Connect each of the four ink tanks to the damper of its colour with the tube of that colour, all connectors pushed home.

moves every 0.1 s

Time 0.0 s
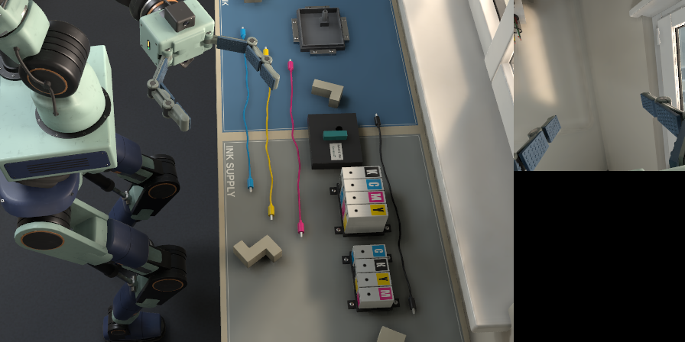C557 R495690397557507418581510558138e373655463

hold
B501502500
B503507500
B506513500
B508520500
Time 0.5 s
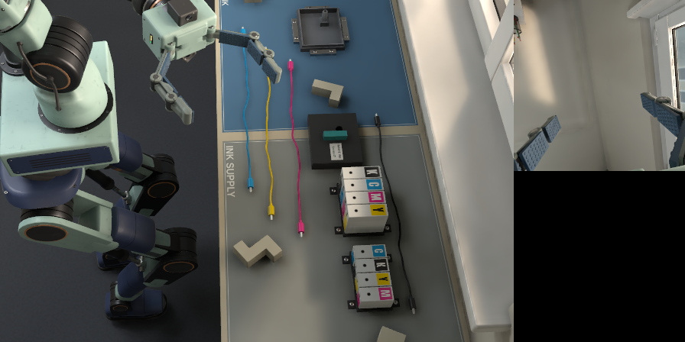C557 R496690401557507418581510558138e374655466

B511525500
B513529500
B514532499
B514534499
B514534500
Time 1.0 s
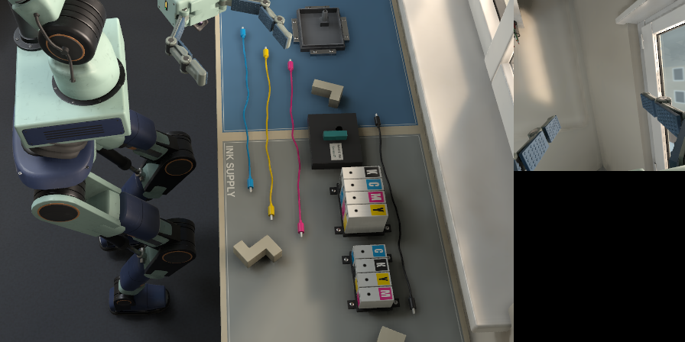C557 R500690419557507418581510558138e378655483

B514532500
B513529500
B511525500
B508521500
B506515500
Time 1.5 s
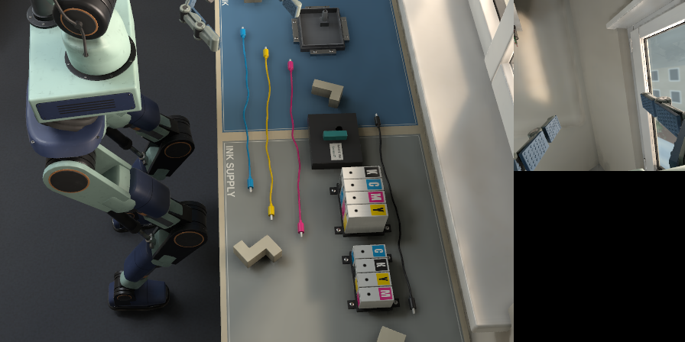C557 R504690435557507418581510557138e382655500

B503508500
hold
hold
hold
hold
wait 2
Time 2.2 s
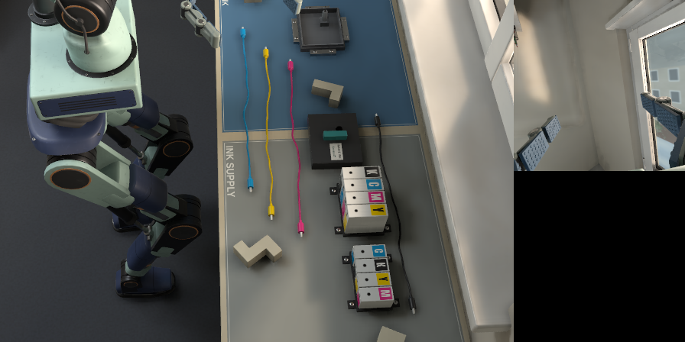C557 R504690436557507418581510558138e382655502

R500504500e500504500
R500511500e500511500
R500519500e501518500
R500524500e502520500
R500525500e502520500
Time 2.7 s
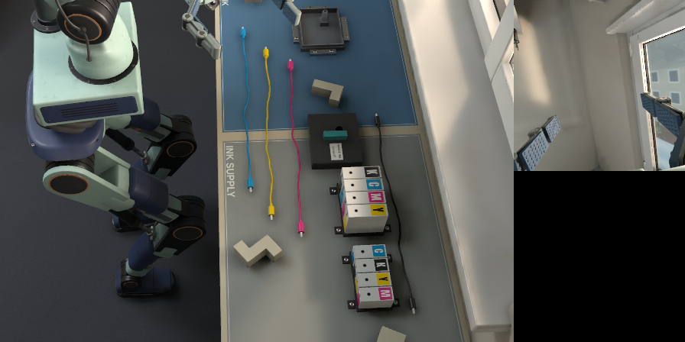C557 R504698436557507418581510558138e383661502

R500522500e501520500
R500521500e500520500
R500521500e500521500
R500519500e499521500
R500514500e497521500
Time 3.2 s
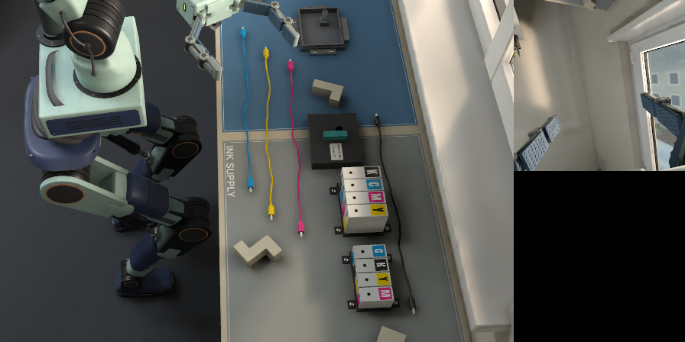C557 R504710436557507418581510557138e383672502

R500507500e497515500
Re499506500
R500500500
hold
hold
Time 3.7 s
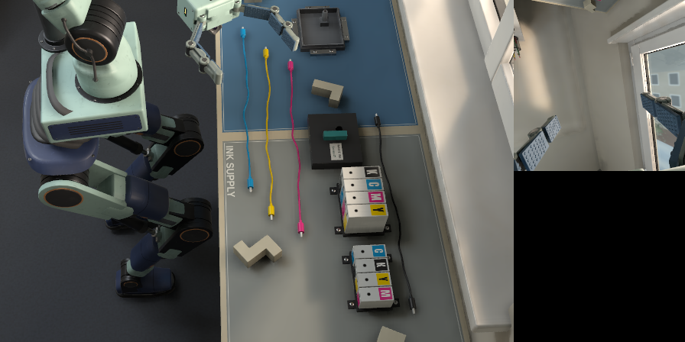C557 R504712436557507418581510558138e382676502

hold
Re500500494
Re499501486
Re499501482
Re499501481
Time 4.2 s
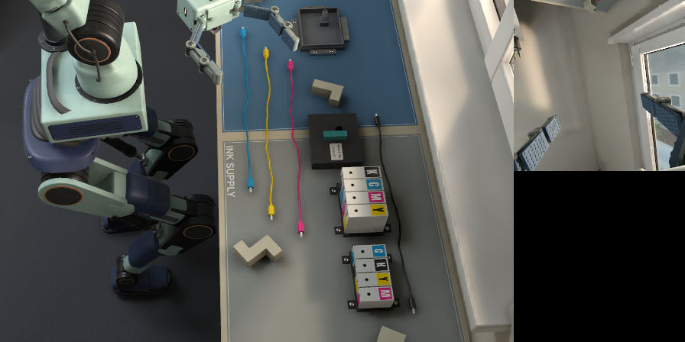C557 R504712436557507418581510558138e382676497

Re499501481
R502500498500500500494e502500482
R509496492502501501500e511496490
R519492485504503501484e522490504
R528492478506504501500e534487505
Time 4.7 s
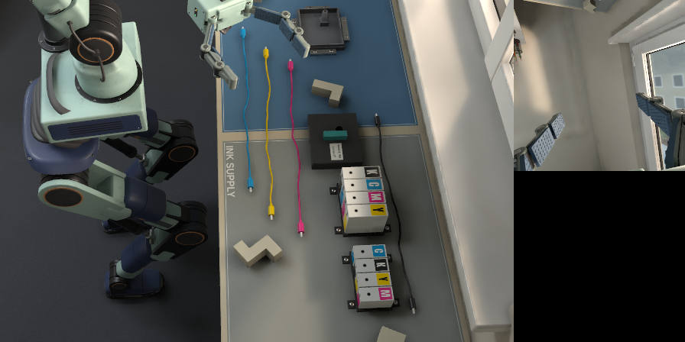C557 R510709431554511417583509555122e386674491

R534495473506504502483e542486498
R538502469507505502500e550487496
R539510468507505502483e554489499
R538516469507505502500e556493503
R537521470508505501483
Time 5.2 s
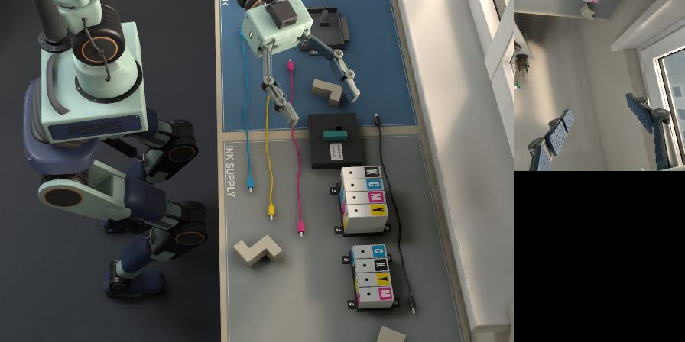C557 R531714414545525414588505548097e414668491

R536527472508504501500
R534531472507505501482
R533534473507505501500
R532537475508505501483
R529538476508505501500
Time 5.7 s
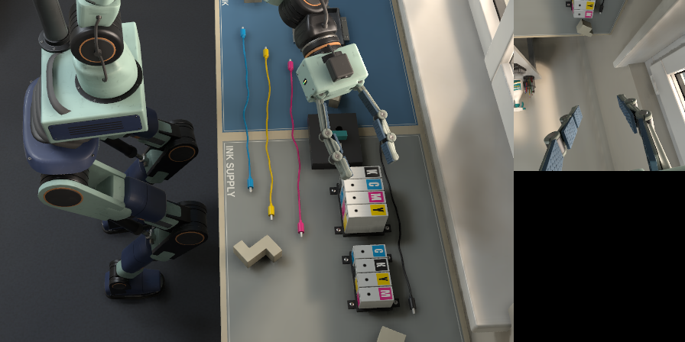C557 R549732400535539415592501538065e448672498

R528539477508505501483
R527542478508505500500
R526543479508505500483
R525545480508505500500
R523546482508505500483
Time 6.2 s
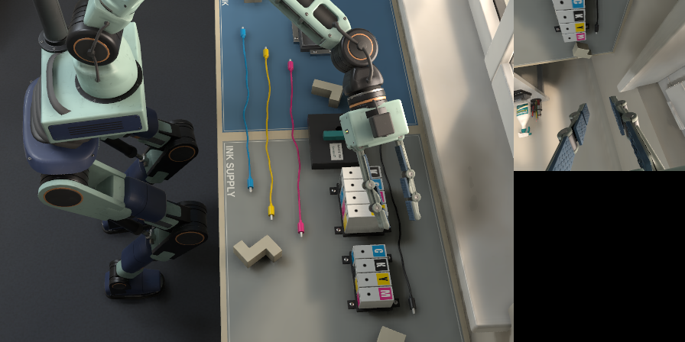C557 R563755388525552418596497528040e474686491

R521547484508506500500
R520549484508506500487
R519551485508505500500
R516550488508505500500
R514550490507505499500
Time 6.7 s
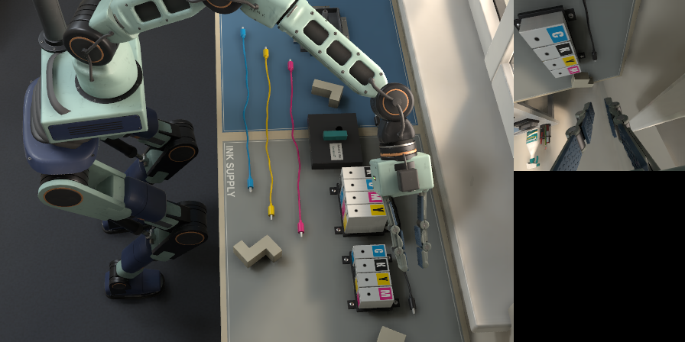C557 R574782380515564425599495516023e491706477

R512550492506505499500
R509546494505504499500
R508540496504502499500
R505526498502501500500
R503517499
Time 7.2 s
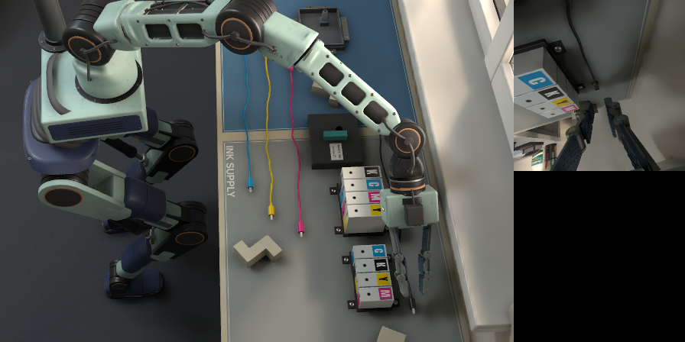C557 R578802378511569429599494509023e498723470

R501508500
hold
hold
R500500500
R500501500
R502506501500499499500
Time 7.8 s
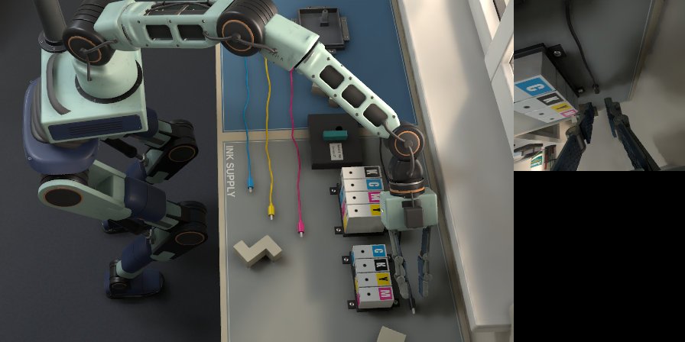C557 R578804378512569429599494510023e499724469

R503512503
R503515503
R502515502
R501514499
R501512497
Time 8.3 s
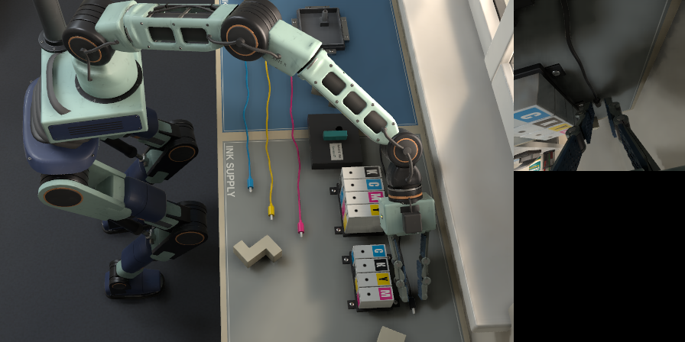C557 R579811379513569429599493511023e501728470

R500506497
R500502499501499500500
hold
hold
R500502499500500500477
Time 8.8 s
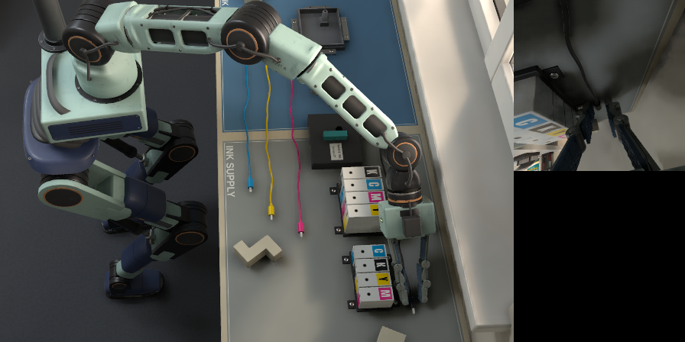C557 R579812378513569429599493511023e501729469

hold
R500503500
hold
hold
hold
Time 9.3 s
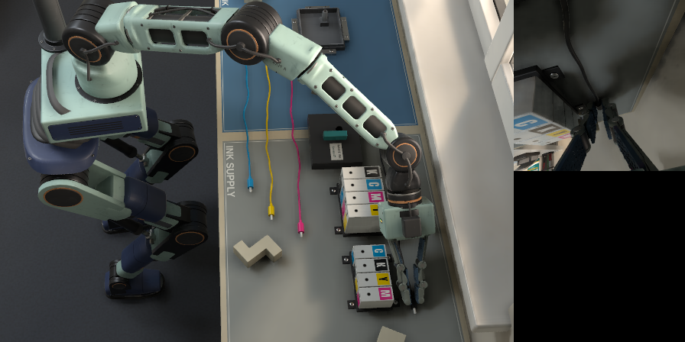C557 R579813378513569429599493511012e501729469

hold
hold
R498493505
R495484509
R489473511500501499500
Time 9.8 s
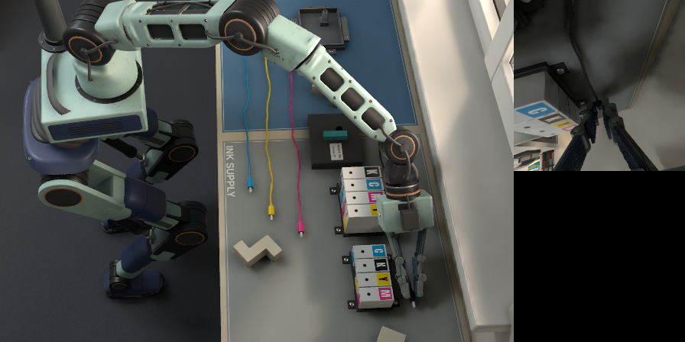C557 R577808381514569429599492512011e500725471

R482471511501502497500
R478472511503503493500
R477476510504504488500
R480482506507507482500
R483487504510509477500
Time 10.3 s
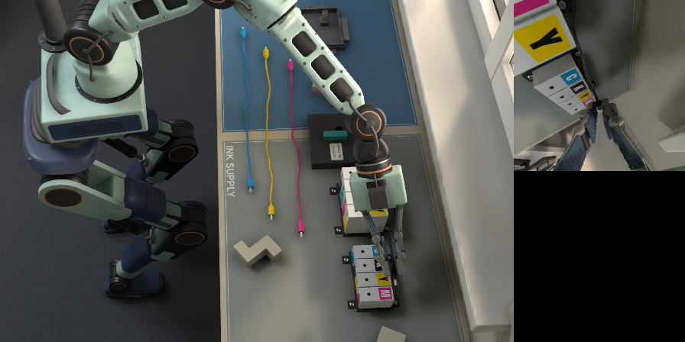C557 R566795385525570433595468501011e489704478

R486491502512510475500
R488493502514510474500
R489494502516510475500
R489494502518510476500
R489494502520510478500
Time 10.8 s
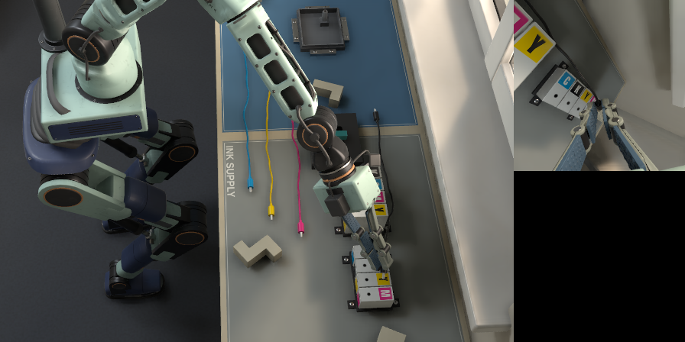C557 R560791386546571447568433469011e476691473

R488494501521510479500
R489494502522509482500
R490495502523508484500
R490494502523508485500e451503455
R489495502525509486500
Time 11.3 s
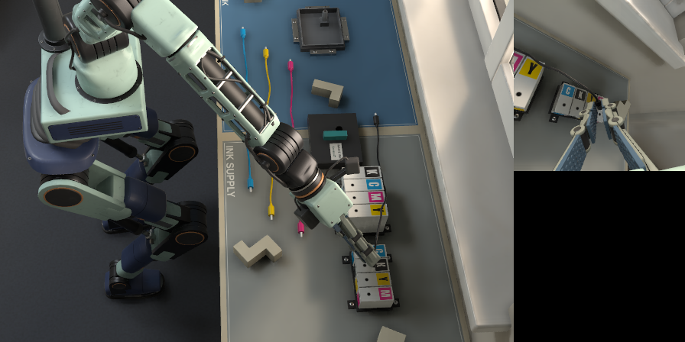C557 R553788387561572467536438431011e451688450

R489495502527510488500
R488494501528510490500
R491495502529509491500
R495498502529509493500
R499501502526508496500
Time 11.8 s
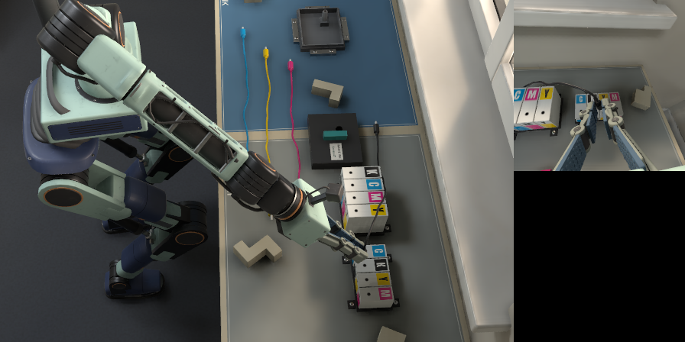C557 R549786388568573493512479403011e433695434

R504502503521507497500
R507503502514505498500
R507503501508503499500
R505502501504501500500
hold
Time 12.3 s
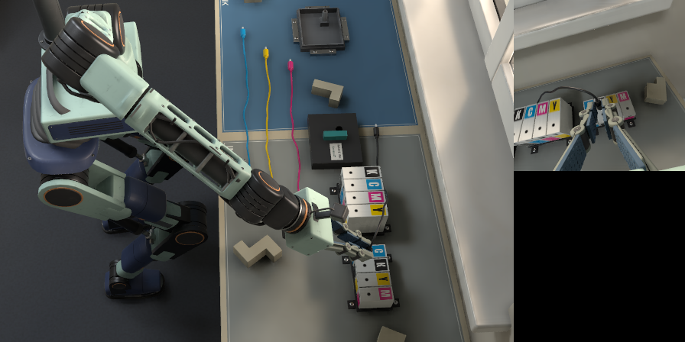C557 R552788389569572503506498400011e435701429

hold
hold
R500500500
hold
hold
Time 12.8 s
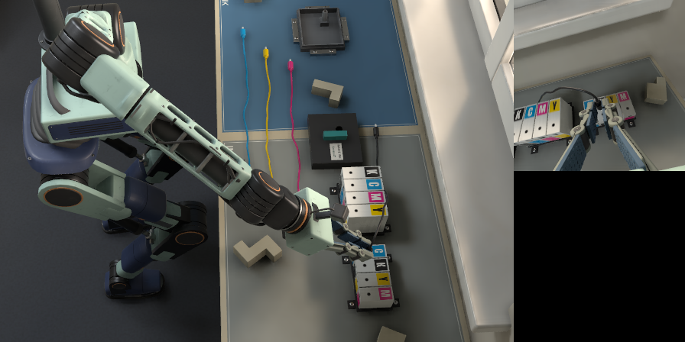C557 R552788389569572502506498400011e435701429

hold
hold
hold
R500510500
R500519501500501500500
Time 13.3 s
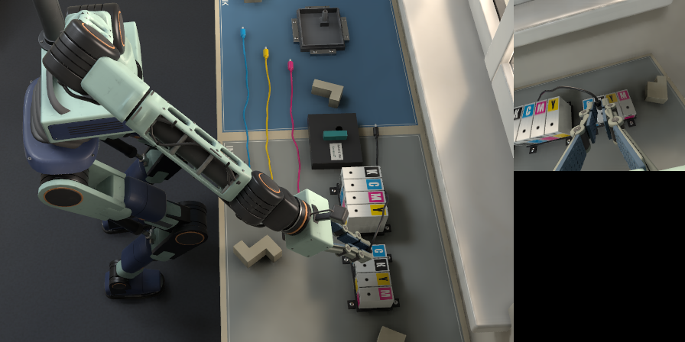C557 R551790389569572502505498400011e435701429

R500522501
R500518500
R500512499
R500508500
R500507500
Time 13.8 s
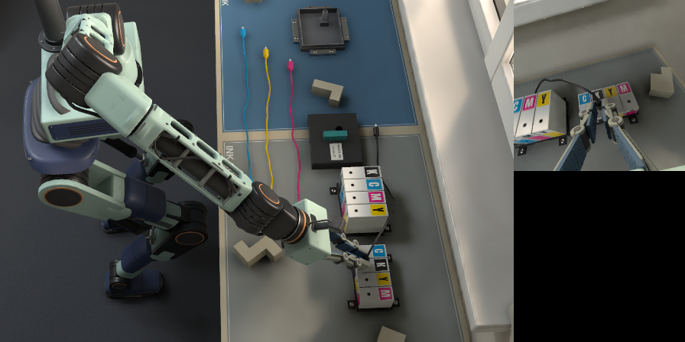C557 R551798389569572502505498400011e435705425

R500507500
hold
hold
R500503500
hold
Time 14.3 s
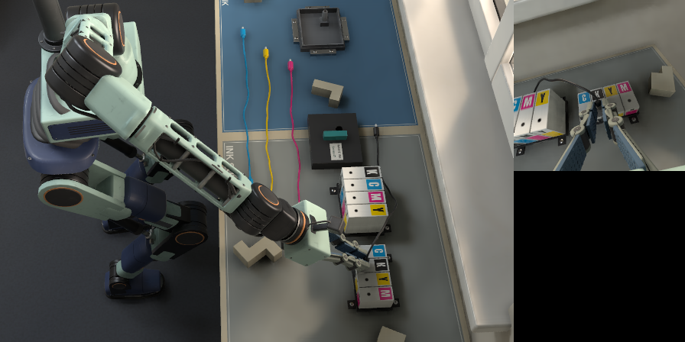C557 R551799389570572502505498400011e435706425

hold
R500506500
R500511500
R500514500
R500517500
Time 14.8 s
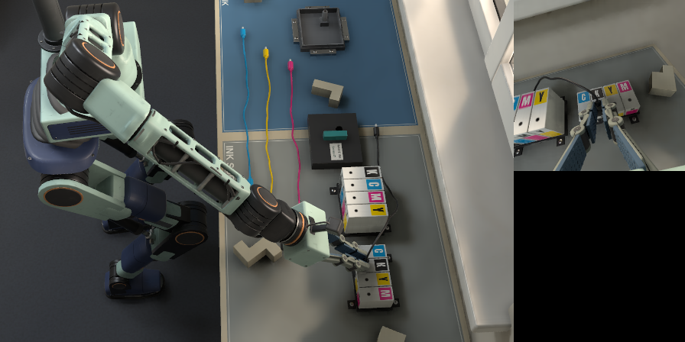C557 R552801389570571502505498400011e435707424

hold
R499510499
R499505499
R499501500
R499500500
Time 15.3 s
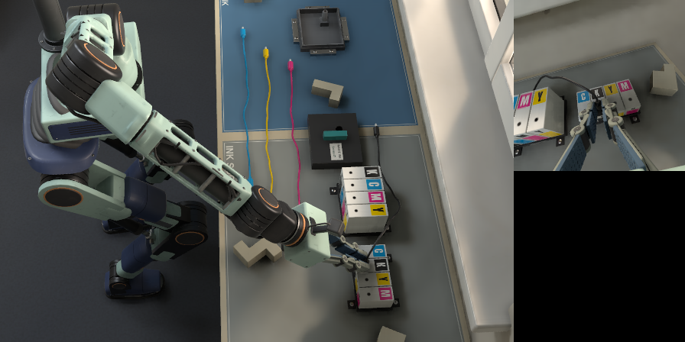C557 R552801389570571502505498400011e435708424

hold
hold
hold
R499500499500500501510
R499500499500500501506
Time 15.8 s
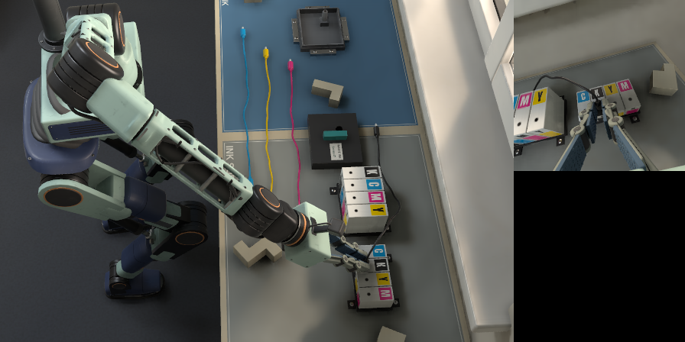C557 R552801389569572502505498400014e436707424

hold
hold
R499498501
R492494501501500500500
R484489501503501500500
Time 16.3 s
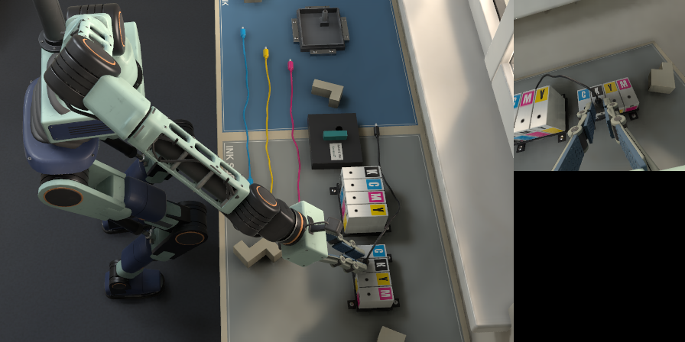C557 R549799390569572503504499400018e435706425

R477483502507502500500
R473479505512504501500
R470477511517506503500
R473476519522507505500
R480478528525509507500
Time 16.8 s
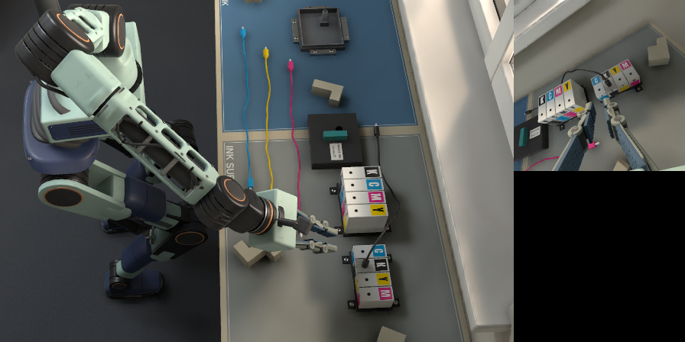C557 R534787396566573516492528404018e425698430

R489482535527510509503
R500487541527510511500
R508492544527511514500
R515497545525511515500
R520500543523510516500
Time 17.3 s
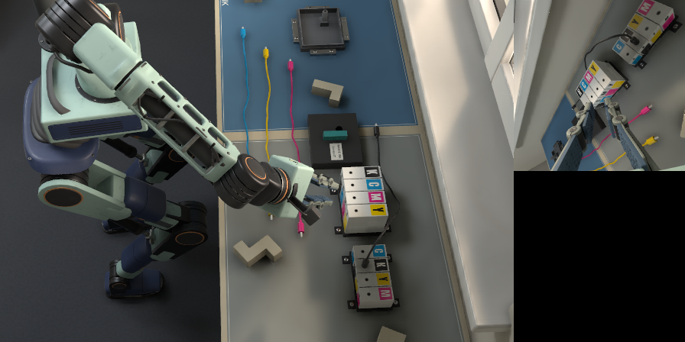C557 R537782418554574539463563432021e433692437

R523503542522510518500
R525506542520511520500
R526508541518511522500
R527510540516511523500
R528512539514512524500
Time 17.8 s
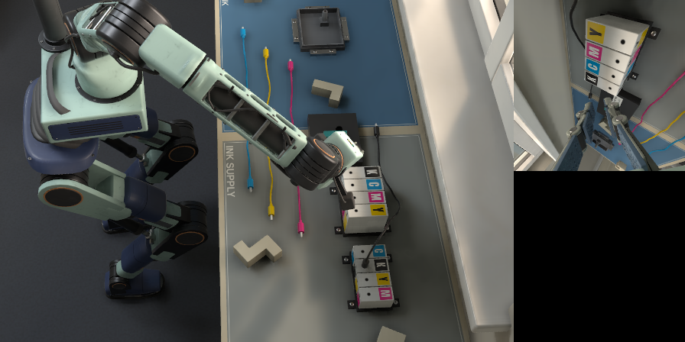C557 R551786441533576556426558466021e455698440

R527513537512512524500
R527516537511513526500
R527518536508512526503
R526521535506511525500
R524524532504511523500
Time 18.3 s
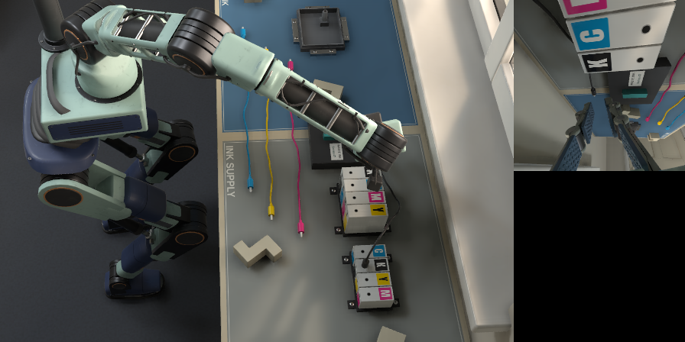C557 R565796461508576564402518492024e480713447

R519524526502509518500
R514521521501507513500
R509516514501504508500
R506511508501502503500
R503505503500501501500
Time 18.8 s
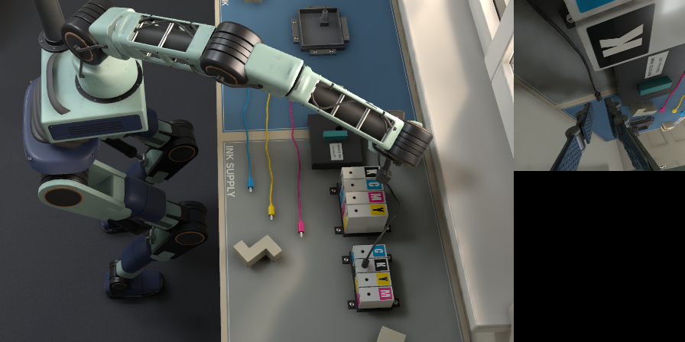C557 R571805470500576565400499501024e492726453

hold
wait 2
R500500500
hold
R500503502500499500500
R499508506500497500500
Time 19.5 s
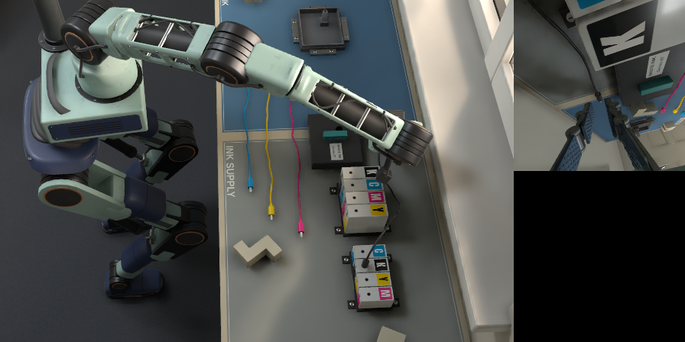C557 R571806470500576565400499500024e492726453

R498512507
R499512505
R500511504
R502510504499500500476
R502507502
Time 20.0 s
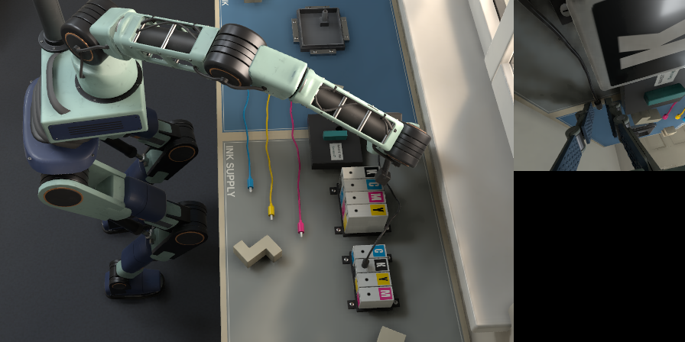C557 R571812473498576564400499498023e494728454

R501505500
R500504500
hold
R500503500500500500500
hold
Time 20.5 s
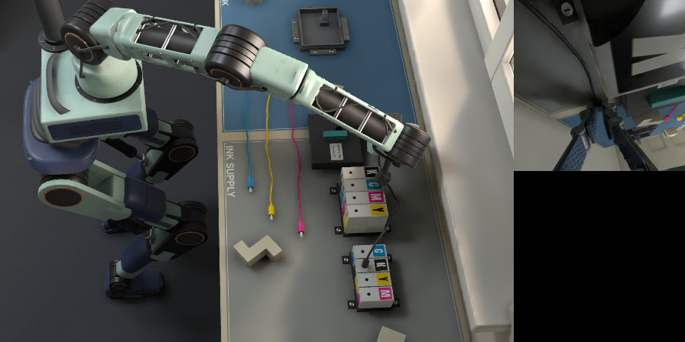C557 R571813473498576565400499498011e494729454

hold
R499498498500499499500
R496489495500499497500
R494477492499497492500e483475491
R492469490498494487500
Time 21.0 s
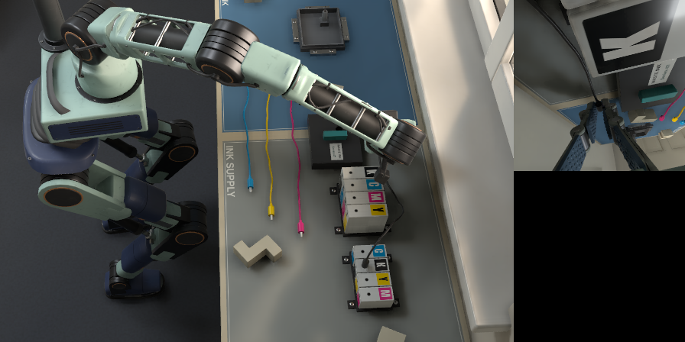C557 R569806471503577564401508494013e490724452

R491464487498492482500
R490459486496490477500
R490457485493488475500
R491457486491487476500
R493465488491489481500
